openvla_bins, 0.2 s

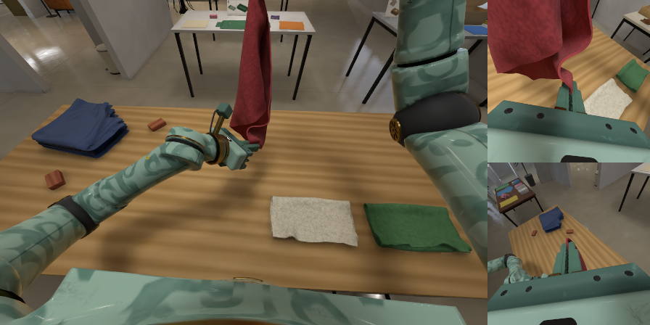R 37 -321 305, -75 -4 66, 50 -69 53, 3. L 27 -44 488, 66 -10 74, 63 61 -48, 3. Base. Camera 1422, 0 -60 -80

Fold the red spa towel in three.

119 122 139 129 139 142 9 116 123 110 120 115 124 10 128 128 128
